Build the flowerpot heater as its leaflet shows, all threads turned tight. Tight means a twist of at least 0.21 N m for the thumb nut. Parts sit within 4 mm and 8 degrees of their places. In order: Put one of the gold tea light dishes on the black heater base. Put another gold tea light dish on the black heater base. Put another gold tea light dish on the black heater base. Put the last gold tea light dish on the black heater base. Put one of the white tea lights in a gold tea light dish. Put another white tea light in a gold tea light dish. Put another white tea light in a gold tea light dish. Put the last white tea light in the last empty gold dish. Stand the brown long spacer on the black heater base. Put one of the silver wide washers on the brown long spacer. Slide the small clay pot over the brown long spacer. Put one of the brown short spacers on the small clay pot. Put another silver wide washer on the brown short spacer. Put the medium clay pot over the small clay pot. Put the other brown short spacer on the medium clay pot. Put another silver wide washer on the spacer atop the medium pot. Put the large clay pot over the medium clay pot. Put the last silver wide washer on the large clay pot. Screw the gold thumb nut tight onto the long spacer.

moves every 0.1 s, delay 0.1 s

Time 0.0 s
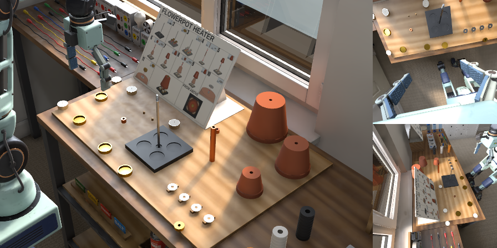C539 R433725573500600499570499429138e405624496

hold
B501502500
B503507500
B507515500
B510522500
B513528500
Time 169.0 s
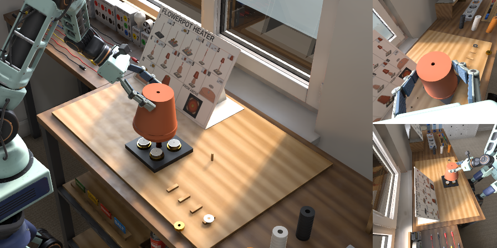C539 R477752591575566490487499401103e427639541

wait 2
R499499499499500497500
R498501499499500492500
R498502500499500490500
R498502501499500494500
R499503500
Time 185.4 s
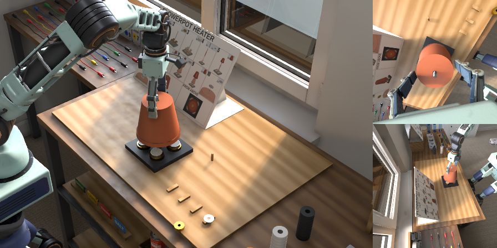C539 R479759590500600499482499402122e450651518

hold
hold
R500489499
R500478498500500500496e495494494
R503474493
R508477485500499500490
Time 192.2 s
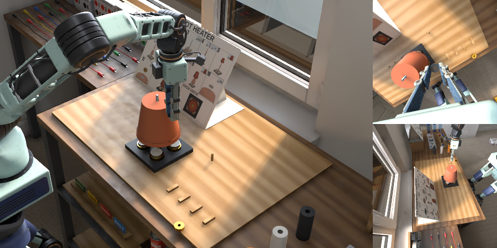C539 R489746571501600499536499407027e447649499

R478481542500501501500e500497526
R479488540500501500500e502500525
R484497531
R489504520
R495510510
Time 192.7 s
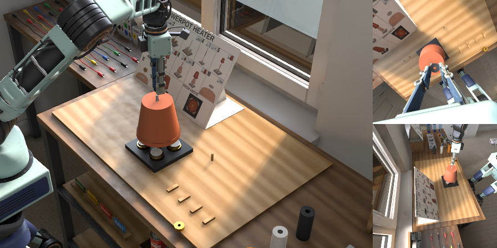C539 R480741589501600499535498406027e447648511

R499513504
R500509501
R500503499
hold
R500500500
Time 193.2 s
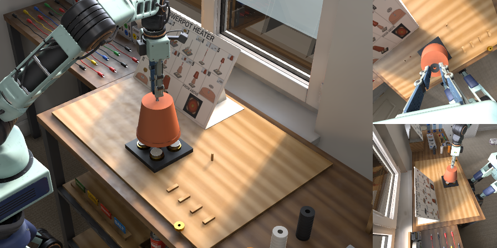C539 R479745590501600499535499406027e448649512

hold
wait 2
R500501500
R500503500
R499505500
R499505501
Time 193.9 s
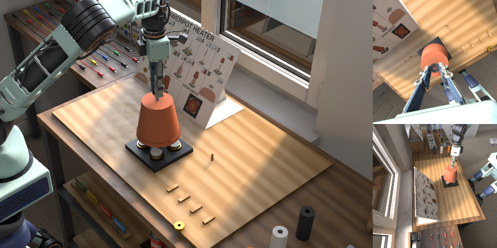C539 R479746590501600499535499406027e449649512

R500505500
R500505500
R500504500
hold
hold
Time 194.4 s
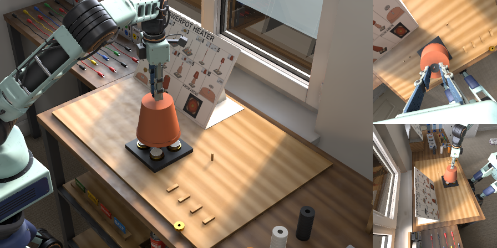C539 R479748590501600499535499406027e449650513

hold
R500504500
R500507500
R500508500
R500506500
R500503500
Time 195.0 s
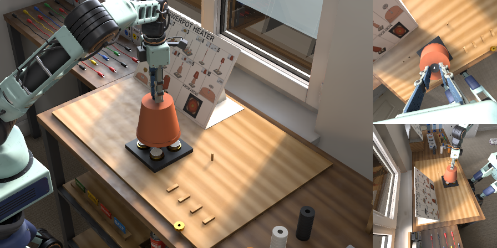C539 R479751590501600499535499406027e450651513

hold
hold
R500500500500500500514
hold
hold
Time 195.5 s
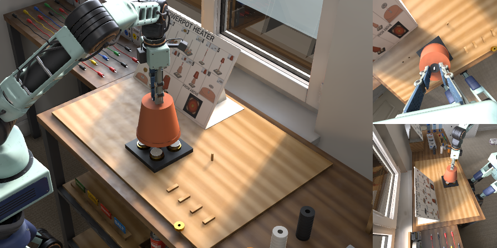C539 R479751590501600499535499406034e450651513

hold
hold
hold
R500489499e499498496
R500478497e495494493
R502476488
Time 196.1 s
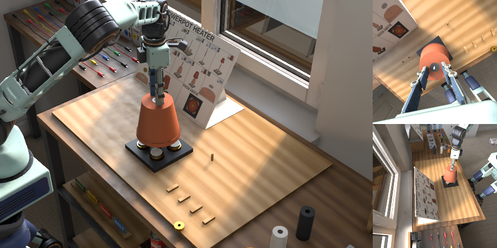C539 R479748590501600499535499406041e449650512

R505481478500499500500
R508492464500495500500
R510502454500491501500e492497465
R511510451500489501500e495502463
R511516449499487500500e496505463
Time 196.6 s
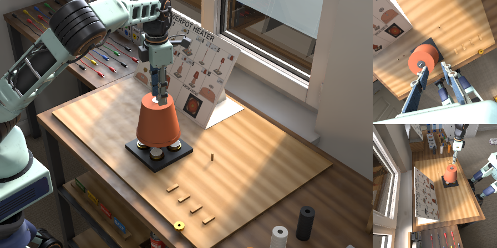C539 R483743573501600500544500410041e444647496

R510520452499486500500
R510524453499486500500
R509528455500486500500
R509530457500486500500e502516469
R509531458499486500500e503519471
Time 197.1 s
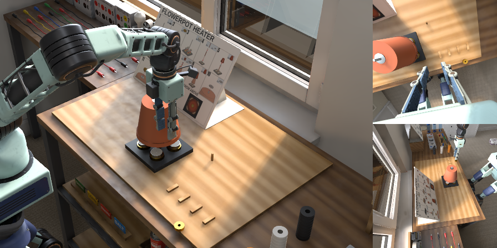C539 R488756547500600500566500425041e443652478

R509533457499486500500
R508534458499486500500
R508534459500486500500
R509533460500487500500e500522474
R509532459499487500500e500523475
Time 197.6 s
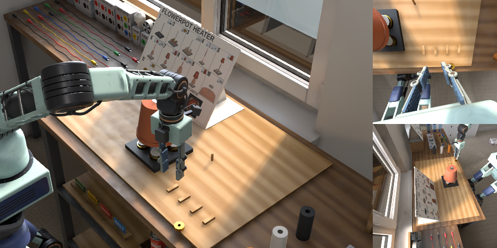C539 R492774524500600500583500445041e443663463

R508531460499490500500e499521478
R507529465500493500500
R505524476
R503518488499499499500
R501510496
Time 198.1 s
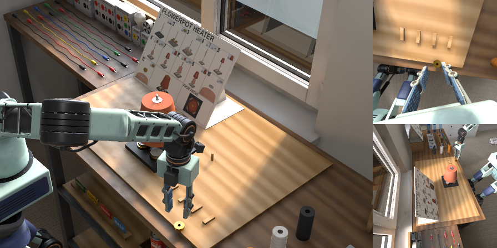C539 R496789507499600500590501457041e443673455

R500503499
hold
hold
hold
R500507500
R501514499
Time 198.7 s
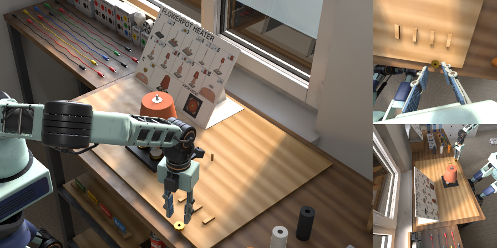C539 R496791506500600499590500457041e444673456

R501518500e506513498
R500517500
R500514499
R500509500
hold
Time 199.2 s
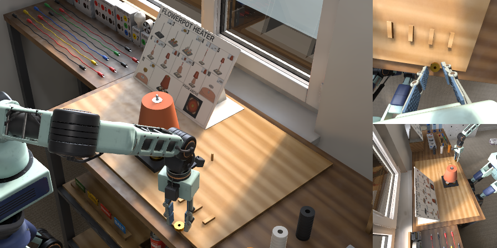C539 R496800506500600499590500457041e447679455

hold
hold
R500500500500500500480
hold
hold
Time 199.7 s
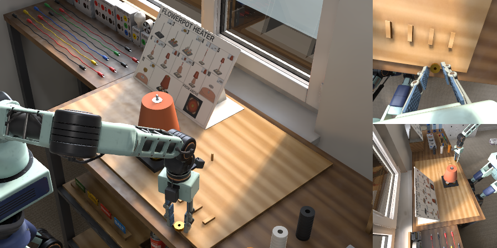C539 R496800506500600499590500457030e447679455

hold
hold
hold
R500500500500500500491
hold
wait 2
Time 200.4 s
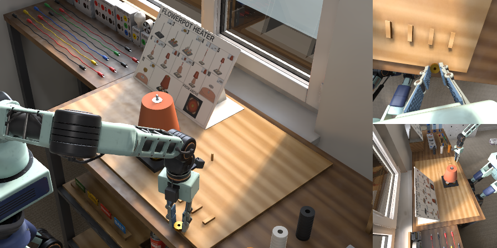C539 R496800506500600499590500457027e447679455

hold
R500490501
R499479503
R497473513500498500500
R495472523500495500500e498487508
R494471531500490501500
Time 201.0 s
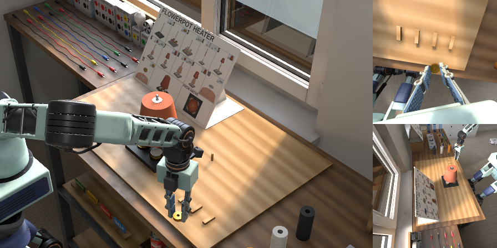C539 R495790511500600499592499460027e445672458

R493469536500486501500
R492470537500483500500
R493472535500482500500
R493472535501482500500e505494512
R493472535501482500500e506496512
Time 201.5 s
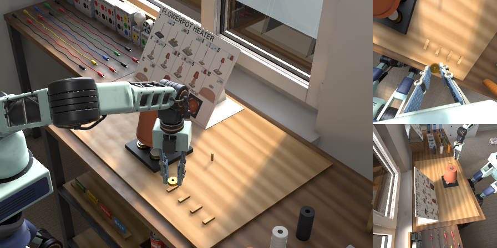C539 R491774530500600499600499490027e447666466

R492472535500482501500e506495515
R493473536500482501500e507495518
R493474536500482500500e507495518
R493474536500482500500e508495519
R492474536501482500500e508496520
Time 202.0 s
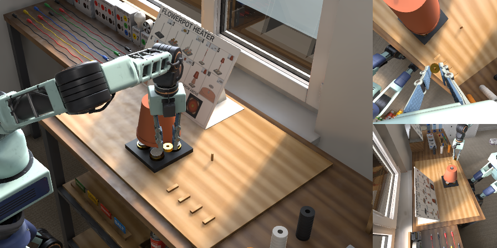C539 R487759550500600498597500524027e451663476

R492475536501482500500e508498521
R492475537500483500500e509499524
R492476538500483500500
R492478540500482500500
R492480539500482500500
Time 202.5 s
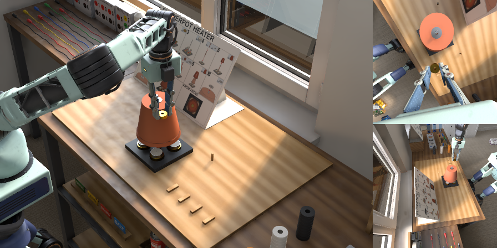C539 R483746570500600498583501555027e455661489

R492482541501484500500
R491484542501488500500e509504533
R492491534500493500500
R495498523500497500500
R498506511
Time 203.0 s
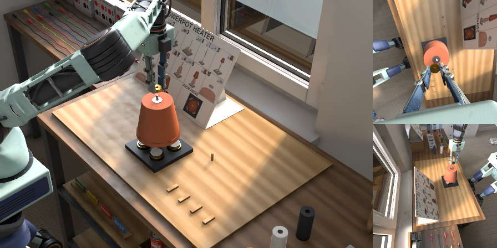C539 R479739589500600498571501570027e459663505

R500512504
R500510501
R500504500
hold
hold
hold
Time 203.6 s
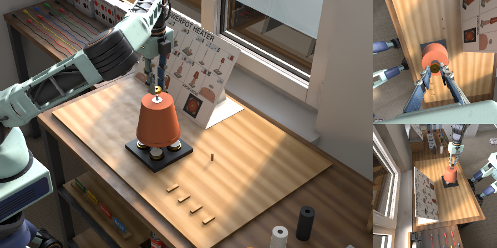C539 R479743590500600499571501570027e460664506

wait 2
R500501500
R500502499
R501504499
R501505500
R500505500
R499504500
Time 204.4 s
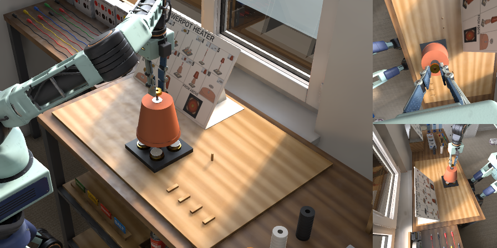C539 R479745590500600499571501570027e460665506

R500504500
R500504500
R500505500
R500505500
R500504500
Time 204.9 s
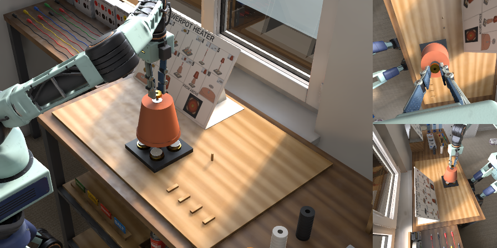C539 R479747590500600499571501570027e461665506

R500502500
R500502499
hold
R500502499
R500503499
hold
R500500500
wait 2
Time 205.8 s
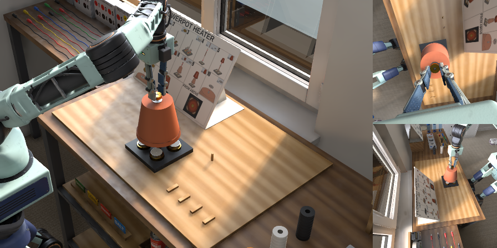C539 R479748590500600499571500570027e461665506

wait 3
R500500499500522500500
R500500499500544500500e491485504
R500500499500551500500
R500500500499553500500e488483507
R500500500499552500500
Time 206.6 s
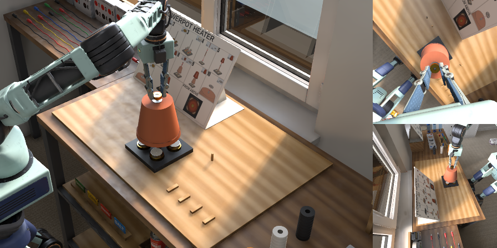C539 R479748590500600499599500516027e456659508

R500500500499552499500e488484508
R500500500500553499500
R500500500500552500500
R500500500500552500500e486486510
R500500500500552500500
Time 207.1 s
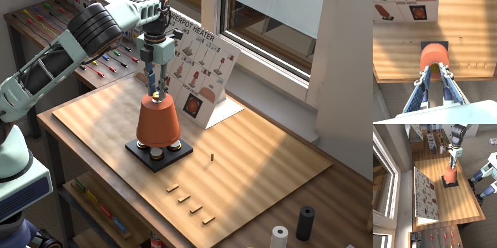C539 R479748590500600499568499426027e449650513

R500500500500551500500e488488510
R500500500499551500500
R500500500500552500500e487490511
R500500500500553499500
R500500501499551499500e488491511
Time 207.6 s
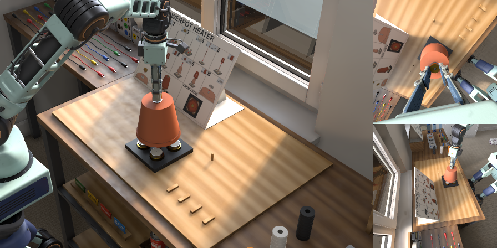C539 R479748590500600499477499403027e442644519

R500500501499552499500
R500500501500552500500
R500500501500552500500e489493510
R500500501500551499500
R500500501500549499500
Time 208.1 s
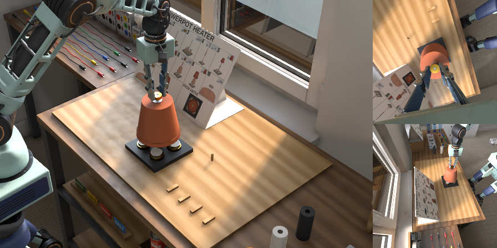C539 R479748590500600499406499466027e436640525

R500500501500530499500
R500500501500511499500
hold
hold
R500500501501498500511
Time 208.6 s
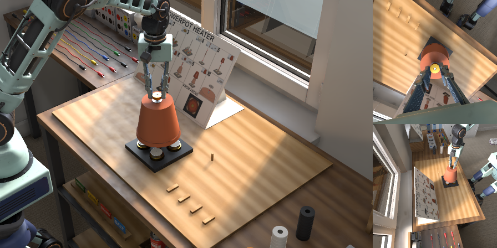C539 R479748590500600499400500502027e434639527

R500500501501493500500
R500501500500475500500e507504493
R500501499499457500500
R501500499500449500500e512507489
R500500500500447500500
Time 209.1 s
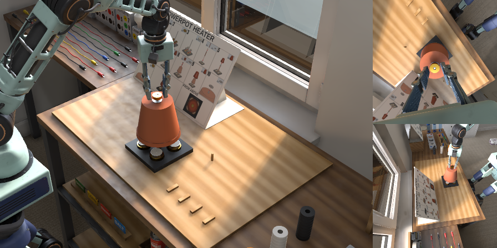C539 R479748590500600499410499457038e438641523

R500500499500447500500e513508488
R500500500500446500500
R500500500500447500500
R500500500500446500500e514512489
R500500500500446500500
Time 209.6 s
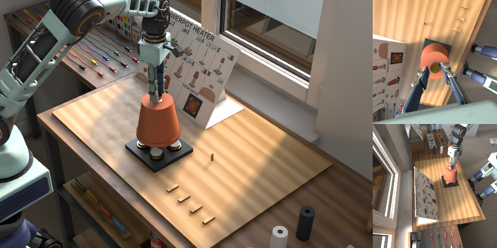C539 R479748590500600499488499401038e444646517

R500500500500447501500e515514489
R499500500499447500500
R500501500500445500500e515515490
R500501499500445500500
R501500499500446500500e515517490
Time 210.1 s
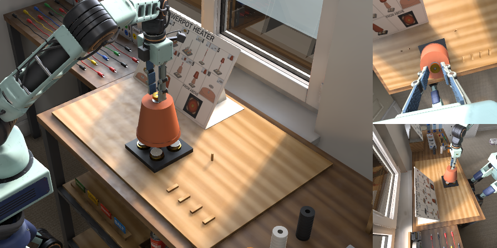C539 R479748590500600499578499438038e452653511

R500500500500447500500
R500500500500446500500
R500500500499446500500e514518493
R500500501499446500500
R500501500500447501500
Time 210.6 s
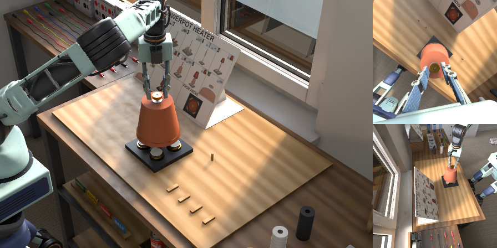C539 R479748590501600499594500534038e459662507

R499501500500447501500e511518494
R500500500500446500500
R500500500500446500500e510519496
R500500500500446500500
R500501500500447500500e508517497
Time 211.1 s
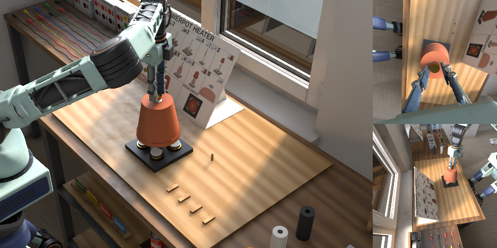C539 R479748590500600499522501598038e464672505

R500500500500447500500
R500500499500449500484e507516498
R500500500500470500500
R500501500500495500500
R500500500500522500500
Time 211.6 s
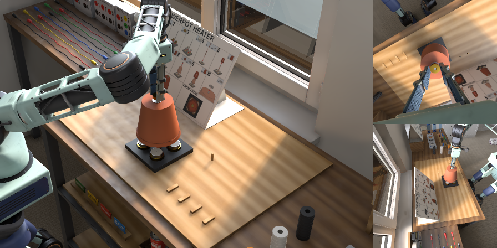C539 R479748590500600499449501586029e467677504

R500500500500543500500e494487501
R500500500500552500500
R500500500500553500490e493484503
R500500500499552500500
R500500500499552500500e491484504
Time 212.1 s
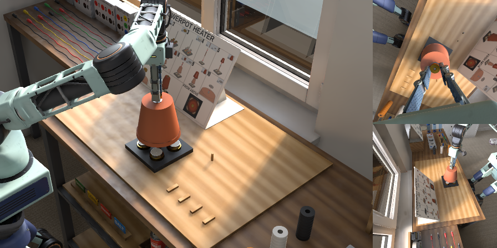C539 R479748590500600500527500596029e463669505

R500500500500554499500
R500500500499553500500e490484505
R500500500499554500500
R500500500500552500500e490484506
R500500500500552500500
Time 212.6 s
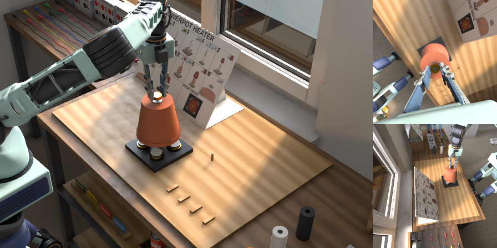C539 R479748590500600499596500528029e458660508

R500500500500553500500e488484508
R500500500499553500500
R500500500499553500500e488485509
R500500500500552499500
R500500500500553499500
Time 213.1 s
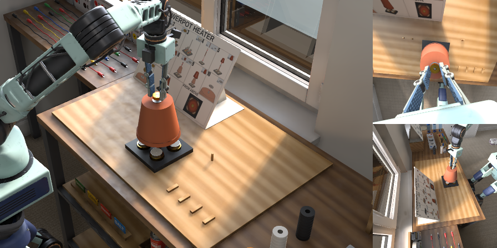C539 R479748590500600499576499435029e451651513

R500500500500552500500e487487510
R500500500500553500500
R500500500500552500500e487489511
R499500501499553500500
R499500501499552500500e488491511
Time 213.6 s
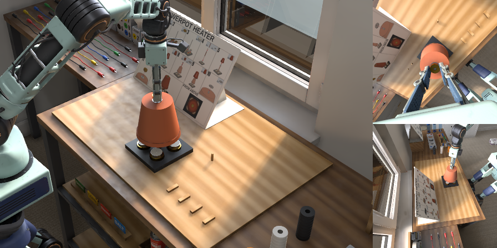C539 R479749590500600499488499401029e443645518

R499500501500553500500
R500500501500552500500
R500500501500554499500e488492511
R500500501500552499500
R500500501500553500500
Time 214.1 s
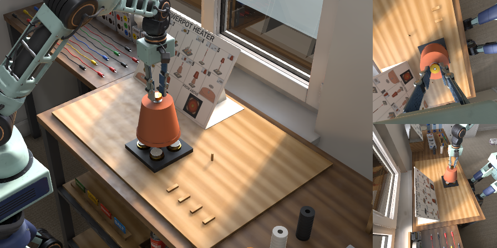C539 R479749590500600499410499456029e437640524

R500500501500553500500e489495510
R500500501500550499500
R500500501500531499500
hold
R500500501500501500500
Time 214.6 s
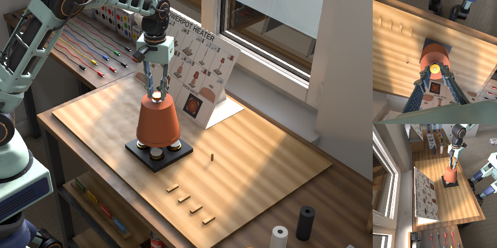C539 R479749590500600499405500532029e432638528

hold
R500500501500499500510
R500500501500498500509
R500501500500493500500
R501500499500475500500
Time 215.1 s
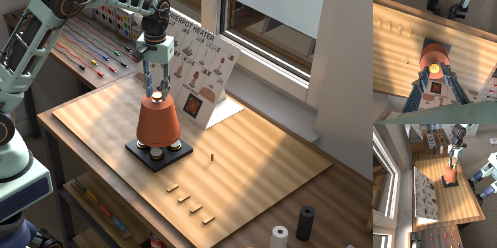C539 R479749590500600499405500530038e433638528

R500500499500457500500e510504490
R500500500500449500500
R500501500500448500500
R500500500500448500500e513508489
R500500500500447500500
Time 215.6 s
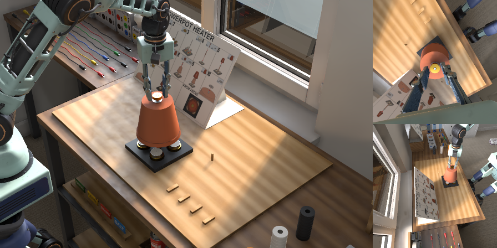C539 R479749590500600499413500451038e438641523

R501500500500447500500
R500500500500447500500e514510489
R500500500500448500500
R500500499500447501500e515512489
R500500500499447501500
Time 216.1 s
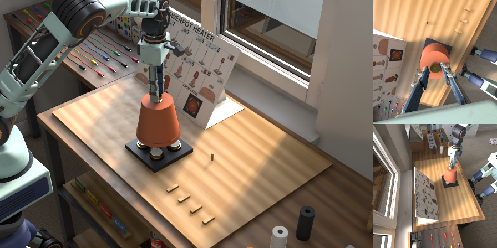C539 R479749590500600499495499400038e445646517

R500500500500449500500e514513490
R500501500500447500500
R500501499500447500500e514515489
R500500500500447500500
R500500500500448500500e514516491
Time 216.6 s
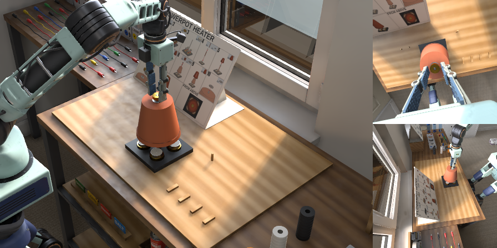C539 R479749590500600499581499441038e452654511

R500500500500448500500
R500501500500448500500
R500500500500447500500e512518493
R500500500499447500500
R500500500500448500500e512518495
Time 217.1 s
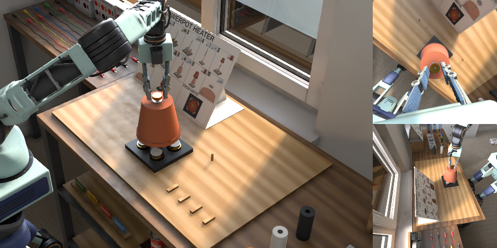C539 R479749590501600499594500535038e459663507

R499500500500448500500
R500501499500448500500e510518495
R500501500500447500500
R500500500500447500500e509518497
R500500500500447500500
